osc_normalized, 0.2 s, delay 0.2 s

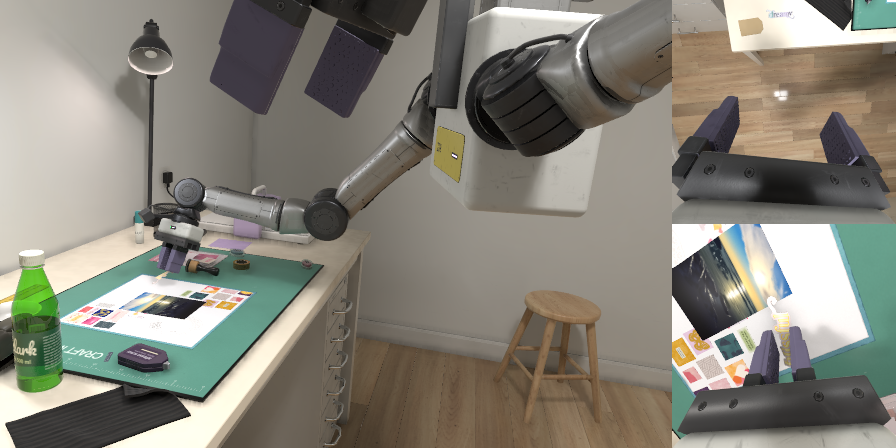R 635 -301 809, 22 37 -90, 86 -50 0, 16. L 309 535 1235, 38 -17 -91, -47 -88 -3, 94. Base. Camera 285 889 1235, -2 -97 -24, -100 1 7

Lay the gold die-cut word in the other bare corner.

[0.034, -0.010, 0.002, 0.003, -0.003, -0.013, 0.67, 0.000, 0.000, 0.000, 0.000, 0.000, 0.000, -1.00, 0.000, 0.000, 0.000]
